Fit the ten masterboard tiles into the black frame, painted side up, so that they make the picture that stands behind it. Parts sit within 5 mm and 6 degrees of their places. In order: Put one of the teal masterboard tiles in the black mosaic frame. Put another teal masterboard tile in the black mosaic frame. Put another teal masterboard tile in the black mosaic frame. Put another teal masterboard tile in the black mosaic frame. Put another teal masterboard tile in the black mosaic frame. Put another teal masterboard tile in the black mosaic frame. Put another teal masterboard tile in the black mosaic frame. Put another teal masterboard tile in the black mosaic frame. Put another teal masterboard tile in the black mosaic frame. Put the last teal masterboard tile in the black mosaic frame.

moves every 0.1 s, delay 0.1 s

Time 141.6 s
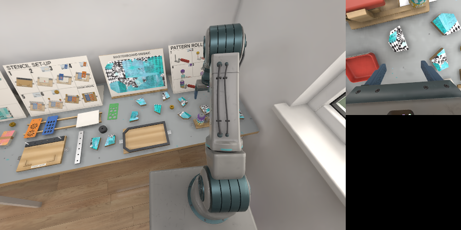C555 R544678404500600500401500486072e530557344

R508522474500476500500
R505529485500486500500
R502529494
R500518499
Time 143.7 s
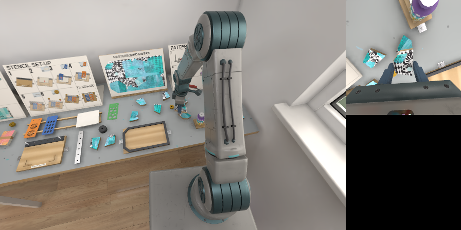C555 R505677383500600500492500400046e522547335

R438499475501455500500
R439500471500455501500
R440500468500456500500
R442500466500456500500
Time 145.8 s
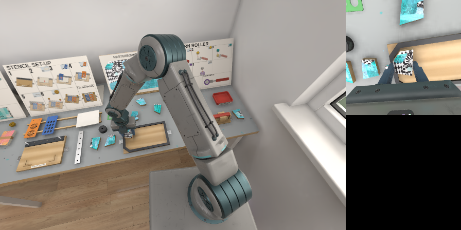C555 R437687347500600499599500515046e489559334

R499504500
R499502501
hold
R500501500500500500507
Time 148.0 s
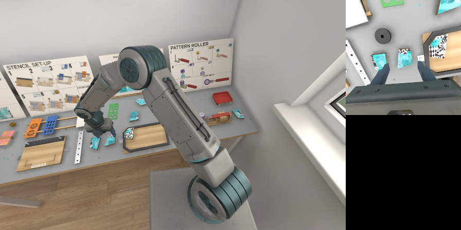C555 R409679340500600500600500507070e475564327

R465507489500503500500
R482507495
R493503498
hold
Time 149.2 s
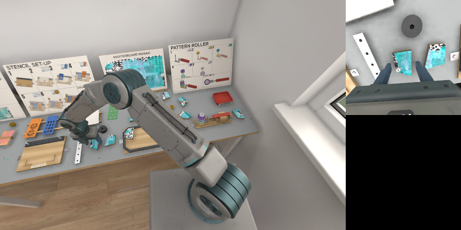C555 R393690336500600500600500506060e462578325

hold
R500501500
hold
hold
R501485500
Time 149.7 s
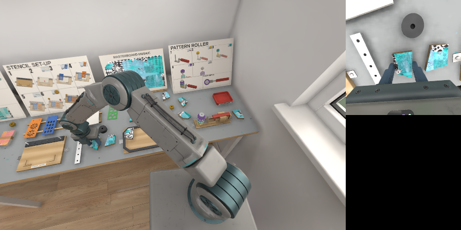C555 R393691336500600500600500506044e462579325

R503469500500503500500
R516461502500515501500
R532468503500530500500
R546481505499544500500
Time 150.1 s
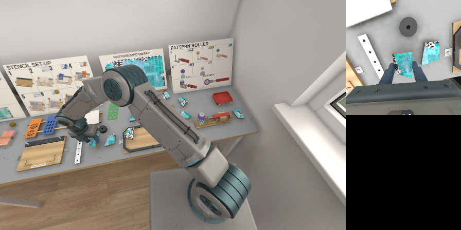C555 R395682336500600500600500499044e466572324

R552493505499551499500
R556500506499554499500
R556500507499554499500
R557500507499555500500
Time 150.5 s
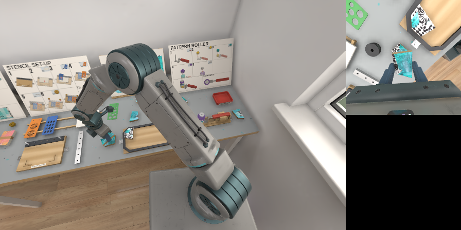C555 R415677338500600500577500437044e475556320

R556500506499555499500
R556500506499554499500
R555500506500554499500
R556500507500554499500
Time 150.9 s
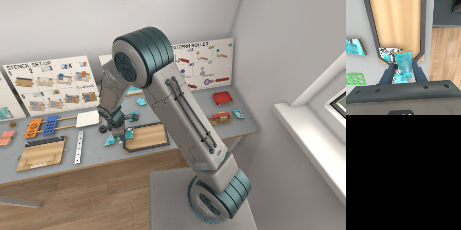C555 R438677340500600500511500401044e482547315

R556500506499554499500e512486490
R556500507499555500500
R556500506500554500500
R556502506500553499500
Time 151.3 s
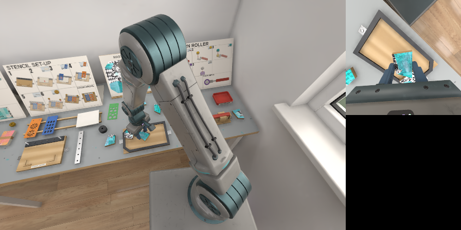C555 R460677342500600500438500421044e488541312

R552506506499549499500
R537514505500536500500
R521520502500521500500
R509516500500509499500
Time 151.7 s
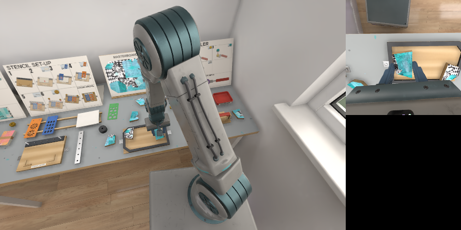C555 R480680345500600500403500476044e493539314

hold
hold
hold
hold
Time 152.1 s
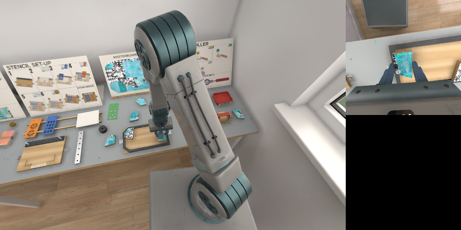C555 R483684345501600500401501484044e492542317

R499507500
R498513499
R498514499
R499509500
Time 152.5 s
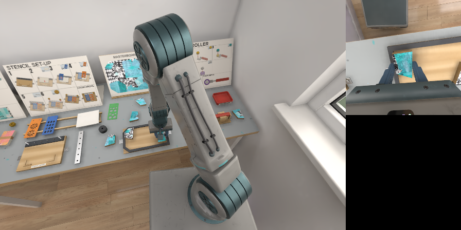C555 R482687344501600500401501484044e491544319

R501505499500500501500
R502503499
R502502499
R500502499500500500508
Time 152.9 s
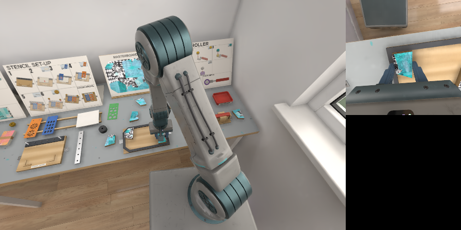C555 R482689344500600500401500484044e491546322

hold
hold
hold
R503483503500499500500
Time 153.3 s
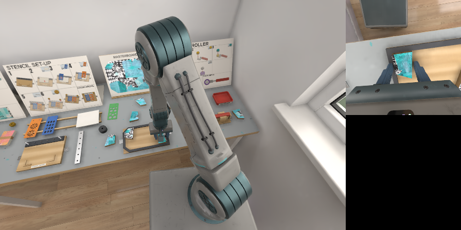C555 R482690344500600500401500484052e491546322

R507469508500496500518
R519470523500489500500
R532484539500482500500
R540494551500478500500
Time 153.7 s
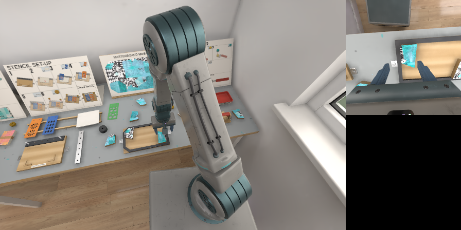C555 R487680350500600500403500474070e497540318

R543498553500477500500
R543499551501476499500
R541501550501477499500
R534505541500481500500
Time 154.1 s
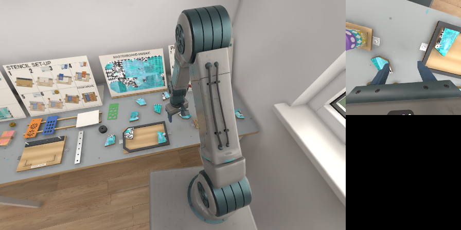C555 R504679371500600500417500444070e511543328

R524507530500486500500
R513506516
hold
R500500500501500500500
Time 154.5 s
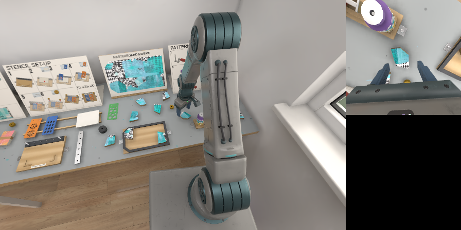C555 R513682381500600499427500431070e520548335

hold
R500500500
R501505501500498500500
R502515502500495500500
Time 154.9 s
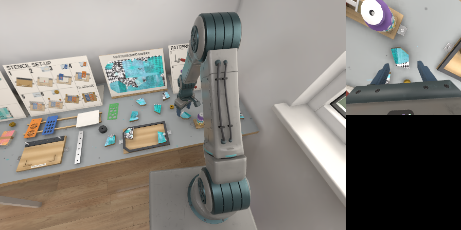C555 R513682381500600500428500431070e520548335

R502522503500495500491
R501523502500497500500
R500517500
hold
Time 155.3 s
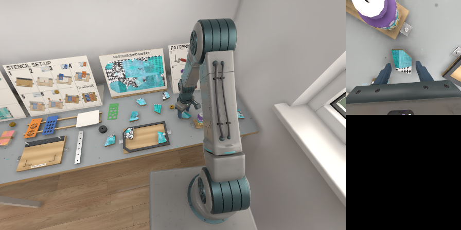C555 R514690382500600500432500427061e521553340

R500502500500500500482
R500500500
R500501500
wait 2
R500485500
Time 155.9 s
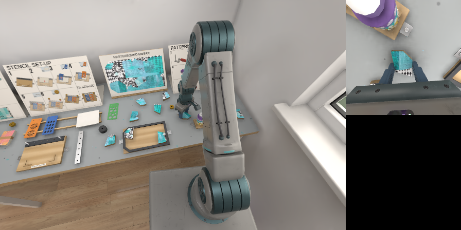C555 R514691382500600500432500427044e521554342

R498470498
R486463491500503500500
R472470481500506500500
R457482473500508500500
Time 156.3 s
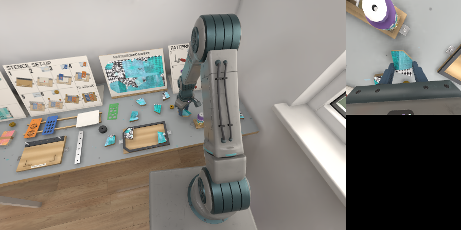C555 R512682381500600500431500428044e520548336

R450493468500510500500
R447499466499511500500
R446500466499511500500
R446500465500511500500
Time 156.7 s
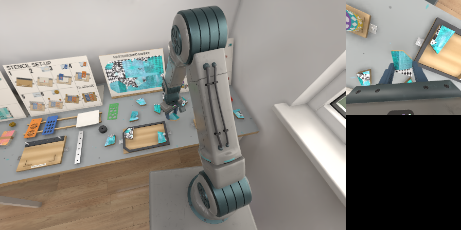C555 R493677369500600500422500438044e507543326

R446500465500511501500
R447500465499511501500
R447500466499511500500e463502474
R447500466499511500500
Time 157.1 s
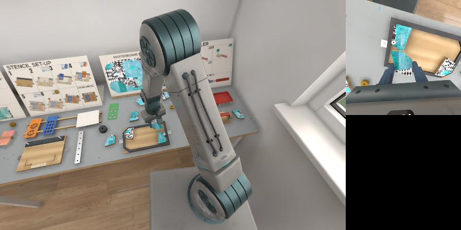C555 R471677355500600500413500451044e493542318

R446501466500511500500
R448503466500511500500
R451506468500510500500
R465514477500507501500
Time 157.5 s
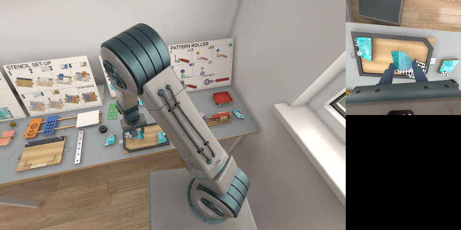C555 R449678342500600500406500465044e478544306

R481521487500504501500
R494516496
R498506499
R500500500
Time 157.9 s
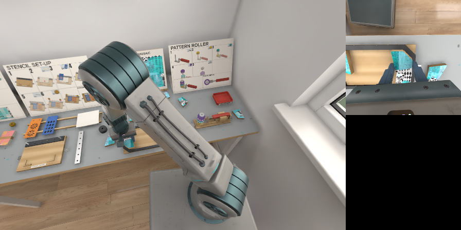C555 R439684335500600500404500472044e470549303

hold
hold
hold
R500506501
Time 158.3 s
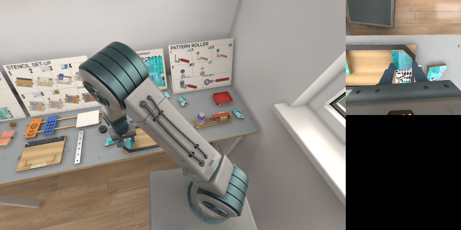C555 R439684335500600500404500472044e470549304

R500511503500501500500
R500510504
R500505503
R500503502
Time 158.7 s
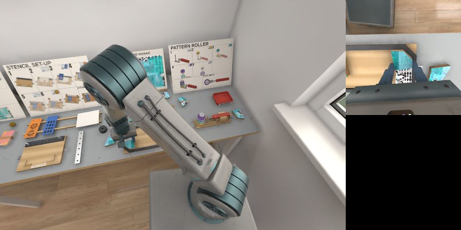C555 R439687336500600500404500473044e469551305

R500504501
R500504500
R499503499
R499502499
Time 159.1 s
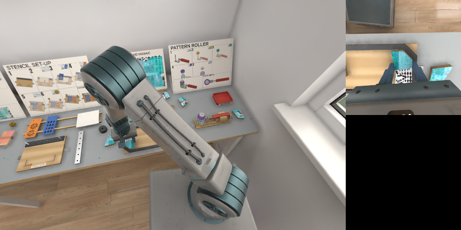C555 R439689337500600500404500473044e468553306

R499502499500500500508
hold
hold
hold
